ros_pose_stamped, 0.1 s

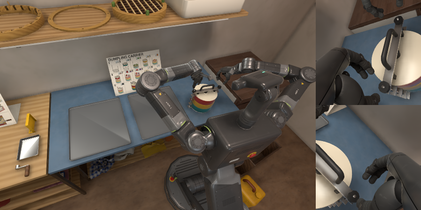R 425 -208 246, 0 -1 -100, 98 21 -1, 36, tips 15 21 124, 24 72 126, 6 72 125, -10 40 66, -21 39 60. L 431 -12 247, 0 1 -100, -60 80 0, 36, tips 14 -21 124, 24 -73 126, 6 -72 125, -10 -40 66, -22 -40 59. Base. Camera -223 500 985, 58 -22 -78, -30 -95 5
right_pose: {position: {x: 0.4254, y: -0.2082, z: 0.2462}, orientation: {x: 0.628, y: 0.778, z: -0.006, w: 0.002}}
right_gripper: {position: 0.0361}
right_thumb: {thumb_x: 0.0147, thumb_y: 0.0212, thumb_z: 0.1245}
right_index: {index_x: 0.0239, index_y: 0.0723, index_z: 0.1256}
right_middle: {middle_x: 0.0064, middle_y: 0.0724, middle_z: 0.1252}
right_ring: {ring_x: -0.0098, ring_y: 0.0401, ring_z: 0.0660}
right_little: {little_x: -0.0212, little_y: 0.0390, little_z: 0.0597}
left_pose: {position: {x: 0.4312, y: -0.0121, z: 0.2470}, orientation: {x: -0.319, y: 0.948, z: 0.002, w: 0.003}}
left_gripper: {position: 0.0360}
left_thumb: {thumb_x: 0.0144, thumb_y: -0.0215, thumb_z: 0.1241}
left_index: {index_x: 0.0241, index_y: -0.0727, index_z: 0.1257}
left_middle: {middle_x: 0.0064, middle_y: -0.0722, middle_z: 0.1251}
left_ring: {ring_x: -0.0102, ring_y: -0.0402, ring_z: 0.0659}
left_little: {little_x: -0.0218, little_y: -0.0396, little_z: 0.0591}
base: {forward: 0.0000, left: 0.0000, turn_left: 0.000}

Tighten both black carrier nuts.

right_pose: {position: {x: 0.4247, y: -0.2102, z: 0.2446}, orientation: {x: 0.456, y: 0.890, z: -0.002, w: 0.000}}
right_gripper: {position: 0.0360}
right_thumb: {thumb_x: 0.0148, thumb_y: 0.0211, thumb_z: 0.1244}
right_index: {index_x: 0.0239, index_y: 0.0724, index_z: 0.1256}
right_ring: {ring_x: -0.0099, ring_y: 0.0401, ring_z: 0.0661}
right_little: {little_x: -0.0218, little_y: 0.0391, little_z: 0.0591}
left_pose: {position: {x: 0.4314, y: -0.0145, z: 0.2458}, orientation: {x: -0.510, y: 0.860, z: 0.001, w: 0.001}}
left_gripper: {position: 0.0358}
left_thumb: {thumb_x: 0.0145, thumb_y: -0.0214, thumb_z: 0.1241}
left_index: {index_x: 0.0240, index_y: -0.0727, index_z: 0.1256}
left_middle: {middle_x: 0.0064, middle_y: -0.0723, middle_z: 0.1251}
left_ring: {ring_x: -0.0102, ring_y: -0.0406, ring_z: 0.0659}
left_little: {little_x: -0.0217, little_y: -0.0396, little_z: 0.0592}
